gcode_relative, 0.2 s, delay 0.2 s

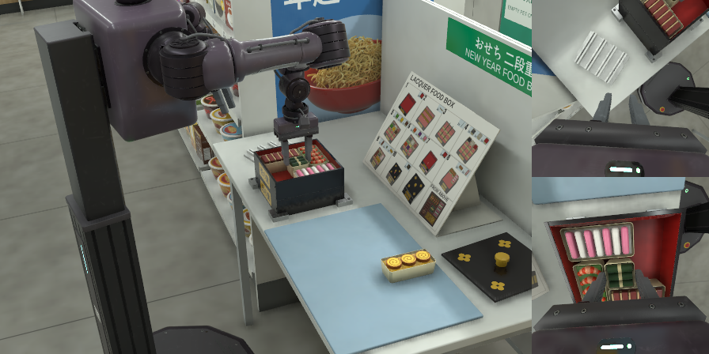R 438 0 112, 0 0 -100, -98 18 1, 52. L 374 290 177, 19 -27 -95, -82 -57 0, 31. Base. Camera -360 -1399 980, 39 78 -50, 88 -48 -6

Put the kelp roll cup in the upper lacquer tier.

T1 G91 G1 X0.0 Y0.0 Z0.0 A0.0 B0.0 C0.0 S57.5
